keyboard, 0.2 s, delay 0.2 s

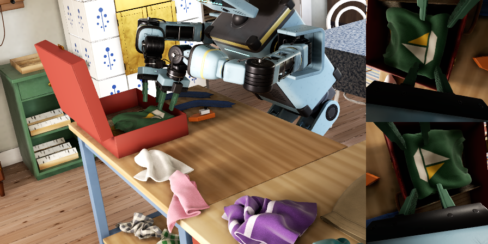R -199 676 1924, -15 92 -36, -82 -32 -47, 46. L -141 678 1829, -38 92 4, 82 32 48, 38. Base. Camera 791, -4 38 93, 99 11 0

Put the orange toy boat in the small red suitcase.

R> d1 r22 w8 i1 l2 z10 L> d7 r22 s3 i1 l2 z16
